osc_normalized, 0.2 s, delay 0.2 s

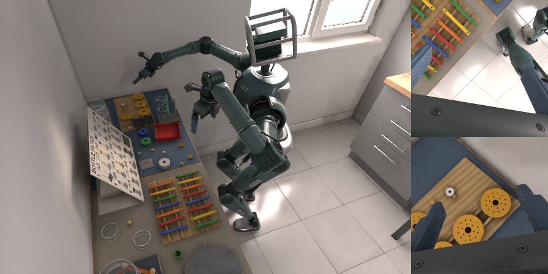R 701 -317 176, 69 -20 -69, -24 -97 5, 88. L 302 286 340, 13 -11 -99, -64 -77 0, 110. Base. Camera 307 1041 979, -1 -72 -69, -100 0 2

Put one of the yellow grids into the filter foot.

[0.075, -0.079, -0.233, -0.011, -0.092, -0.049, -0.60, 0.000, 0.000, 0.000, 0.000, 0.000, 0.000, -1.00, 0.000, 0.000, 0.000]
